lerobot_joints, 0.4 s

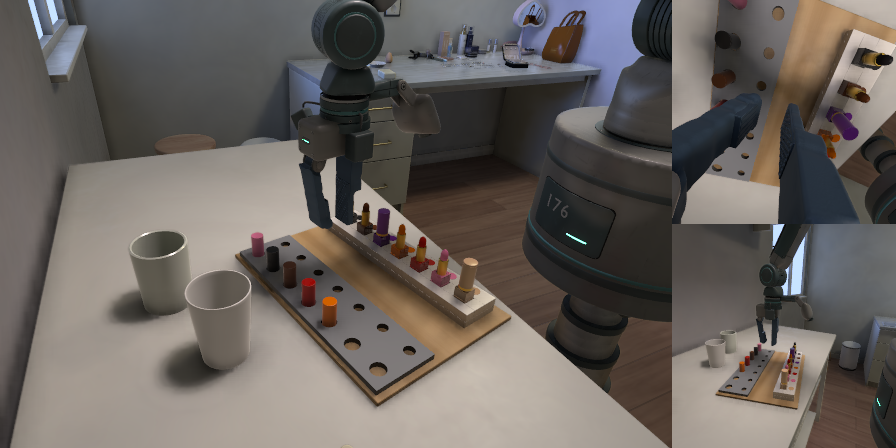R joints 6 41 107 0 32 -113, 555 -53 106, -1 0 -100, -96 -29 1, 25. Torso joints 248. Base. Camera 765 482 419, -31 -81 -50, -94 34 3
{"j1.pos": 5.8, "j2.pos": 41.0, "j3.pos": 107.3, "j4.pos": 0.0, "j5.pos": 32.0, "j6.pos": -112.6, "grip.pos": 28, "t1.pos": 247.7, "forward.pos": 0.0, "left.pos": 0.0, "turn_left.pos": 0.0}

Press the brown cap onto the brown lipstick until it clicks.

{"j1.pos": 3.4, "j2.pos": 50.7, "j3.pos": 93.1, "j4.pos": 0.3, "j5.pos": 36.0, "j6.pos": -110.5, "grip.pos": 28, "t1.pos": 247.7, "forward.pos": 0.0, "left.pos": 0.0, "turn_left.pos": 0.0}
